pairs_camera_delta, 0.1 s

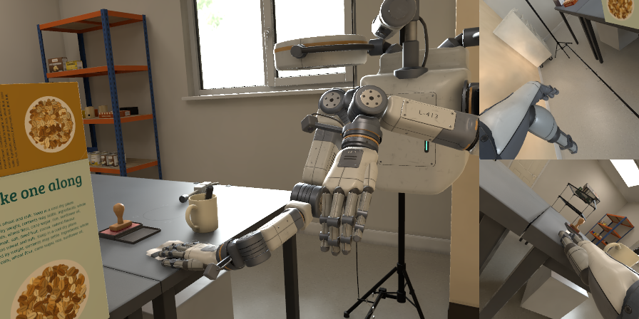R -118 296 974, -31 83 45, -74 -51 44, 30, tips 56 104 74, 27 144 97, 4 153 102, -18 144 98, -40 123 85. L 166 119 673, 7 98 17, 53 -18 82, 96, tips 15 12 123, 21 -106 124, 4 -106 125, -13 -107 122, -28 -104 102. Camera 1136, -7 -98 -17

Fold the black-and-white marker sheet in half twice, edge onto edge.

R: position x=+1 y=+3 z=+0 rotation rx=+0.0 ry=+0.0 rz=-0.1 grip=+1 thumb thumb_x=+0 thumb_y=+0 thumb_z=+0 index index_x=+0 index_y=+0 index_z=+0 middle middle_x=+0 middle_y=+0 middle_z=+0 ring ring_x=+0 ring_y=+0 ring_z=+0 little little_x=+0 little_y=+0 little_z=+0 | L: position x=+0 y=+0 z=+0
